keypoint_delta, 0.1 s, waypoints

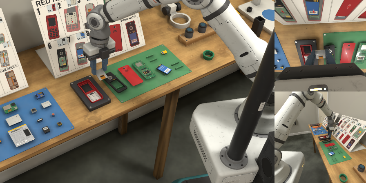R -79 1022 1103, -1 100 -8, 81 5 59, 35. Camera 1886, 5 72 70, 100 -6 0

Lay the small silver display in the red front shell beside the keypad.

R458506461491499513484500507
